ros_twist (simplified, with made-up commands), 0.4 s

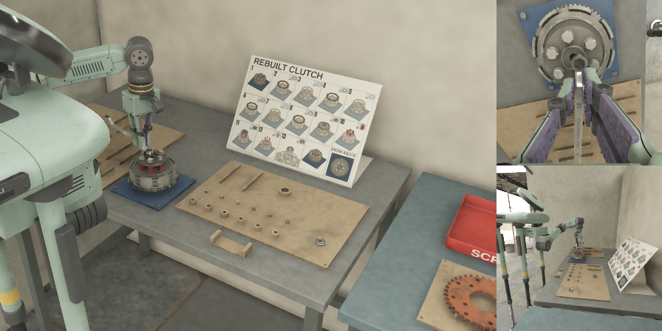R 546 123 134, -3 2 -100, -99 12 3, 10. Base. Camera -301 -855 856, 68 50 -53, 61 -79 3

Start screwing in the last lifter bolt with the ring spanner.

twist: {linear: {x: -0.024, y: -0.027, z: 0.001}, angular: {x: 0.00, y: 0.00, z: 2.08}}
gripper: {position: 0.000}
cmd_vel: {linear: {x: 0.000, y: 0.000}, angular: {z: 0.000}}
